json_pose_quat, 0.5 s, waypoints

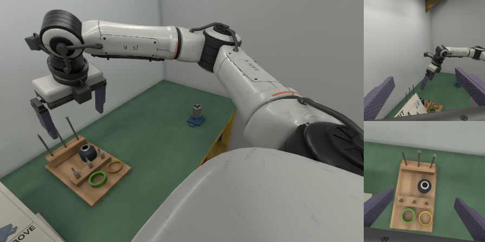R 574 -246 214, 42 -1 -91, -3 -100 0, 128. L 386 166 472, 43 -90 -7, -89 -43 11, 128. Base. Head -58 38. Camera 116 -73 518, 42 -66 -62, -85 -53 0
{"right": {"position": [0.574, -0.246, 0.214], "rotation": [0.003, 0.976, -0.015, 0.216], "gripper": 0.128}, "left": {"position": [0.386, 0.166, 0.472], "rotation": [0.394, 0.638, -0.357, 0.557], "gripper": 0.128}, "base": [0.000, 0.000, 0.000], "head": [-1.009, 0.668]}

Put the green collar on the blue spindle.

{"right": {"position": [0.582, -0.227, 0.215], "rotation": [-0.001, 0.976, -0.001, 0.217]}, "left": {"position": [0.382, 0.176, 0.472], "rotation": [0.388, 0.642, -0.350, 0.561]}, "base": [0.000, 0.000, -0.006]}
